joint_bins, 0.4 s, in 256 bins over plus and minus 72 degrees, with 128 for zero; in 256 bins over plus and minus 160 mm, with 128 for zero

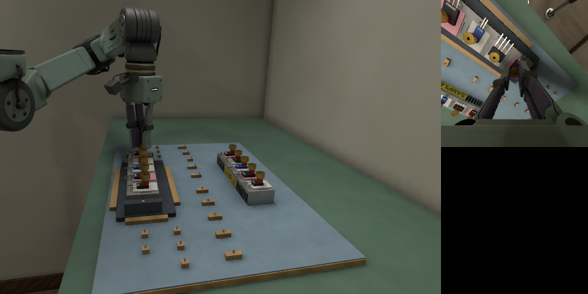R joints -45 103 63 136 62 98 66, 489 -132 88, 0 0 -100, -31 95 0, 15. Torso joints 569. Base. Camera 215 -783 292, 58 76 -29, 80 -60 5

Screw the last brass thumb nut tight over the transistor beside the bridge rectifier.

128 128 128 128 128 128 211 21 129 128 128 128
